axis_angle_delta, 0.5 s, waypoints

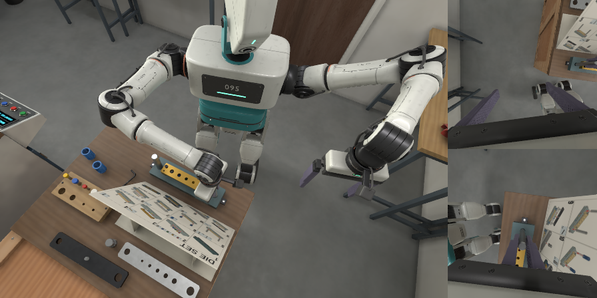R 426 -1 119, -10 3 -99, 96 -28 -10, 20. L 407 330 298, 0 0 -100, 0 -100 0, 128. Base. Camera 678 58 910, -47 -6 -88, -19 98 4

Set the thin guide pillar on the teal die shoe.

right position: 0.0 0.0 -0.7; rotation: -0.40 -0.92 0.02 0.7; gripper: 0.0
left position: 0.0 0.0 0.0
base: 0.0 0.0 0.0
